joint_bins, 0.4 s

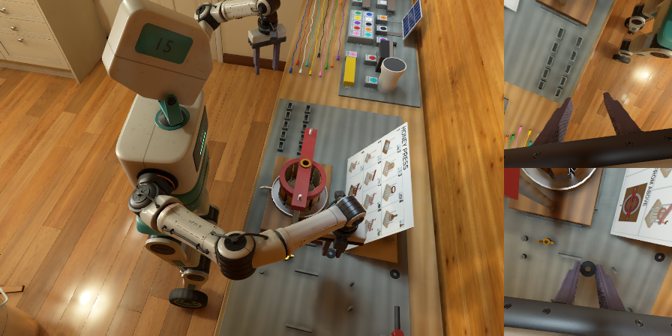R joints 109 34 -112 70 -72 85 -53, 571 -251 165, 1 0 -100, 100 -7 1, 30. L joints 164 77 -131 110 -65 115 -32, 321 410 319, 0 0 -100, -90 -43 0, 62. Torso joints 398. Base. Camera 365 -685 1178, -5 58 -81, 100 9 0

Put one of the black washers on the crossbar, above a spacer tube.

155 125 142 159 141 150 164 0 128 128 128 128 128 128 128 124 128 128 128 128
